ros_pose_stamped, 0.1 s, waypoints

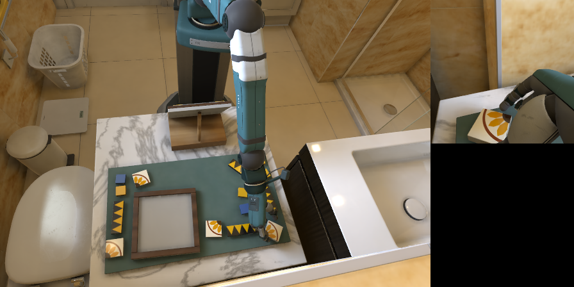R 774 231 33, 29 59 -76, 90 -43 1, 38, tips 14 10 124, 15 81 125, 6 45 62. Base. Camera 936 -12 822, -49 7 -87, -1 100 9
pose: {position: {x: 0.7743, y: 0.2307, z: 0.0328}, orientation: {x: -0.792, y: -0.501, z: -0.298, w: 0.182}}
gripper: {position: 0.0383}
thumb: {thumb_x: 0.0137, thumb_y: 0.0095, thumb_z: 0.1242}
index: {index_x: 0.0148, index_y: 0.0809, index_z: 0.1254}
middle: {middle_x: 0.0063, middle_y: 0.0446, middle_z: 0.0624}
base: {forward: 0.0000, left: 0.0000, turn_left: 0.000}

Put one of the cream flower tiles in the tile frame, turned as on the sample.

pose: {position: {x: 0.7717, y: 0.2254, z: 0.0433}, orientation: {x: -0.786, y: -0.548, z: -0.239, w: 0.157}}
thumb: {thumb_x: 0.0142, thumb_y: 0.0095, thumb_z: 0.1243}
index: {index_x: 0.0148, index_y: 0.0830, index_z: 0.1254}
middle: {middle_x: 0.0063, middle_y: 0.0430, middle_z: 0.0720}
base: {forward: 0.0000, left: 0.0000, turn_left: 0.001}
